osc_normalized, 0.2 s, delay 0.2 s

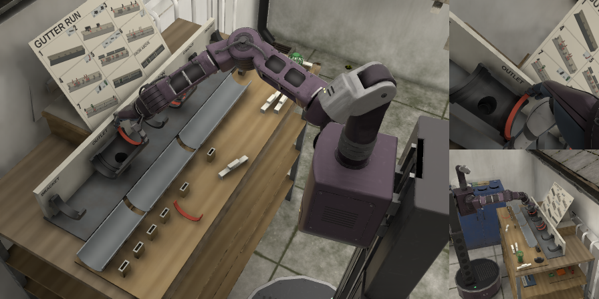R 643 -162 113, 2 1 -100, 96 -28 1, 81, tips 11 -12 102, 18 91 103, 3 96 101, -10 97 98, -24 94 81. Base. Camera 127 654 1116, 18 -63 -75, -96 -29 2

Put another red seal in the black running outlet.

[0.000, 0.001, -0.021, 0.000, 0.000, 0.000, -1.00, 0.000, 0.000, 0.000, 0.000, 0.000, 0.000, 0.000, 0.000, 0.000, 0.000, 0.000, 0.000, 0.000, 0.000, 0.000, 0.000, 0.000, 0.000]
